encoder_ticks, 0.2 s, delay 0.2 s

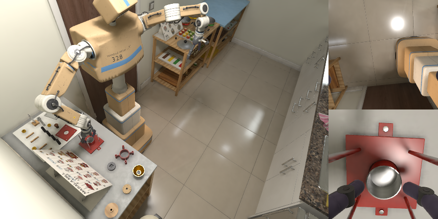R joints 52 67 -118 101 -33 -22 21, 154 -441 72, -9 -1 -100, -8 100 0, 47, tips 0 -32 146, 0 32 147. L joints 126 -13 104 91 84 34 -76, 385 414 505, 0 0 -100, 0 -100 0, 126, tips 0 75 146, 0 -74 147. Torso joints 744. Base. Camera 874 -670 1305, -32 52 -79, 77 63 10
2643,2811,704,3196,1672,1798,2285,47,0,-32,146,0,32,147,3478,1902,3236,3088,2999,2440,1182,126,0,75,146,0,-74,147,744,0,0,2048

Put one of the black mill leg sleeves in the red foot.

2765,2953,763,3397,1471,1777,2353,33,0,-27,146,0,26,147,3478,1903,3237,3087,2999,2440,1182,126,0,75,146,0,-74,147,744,0,0,2048
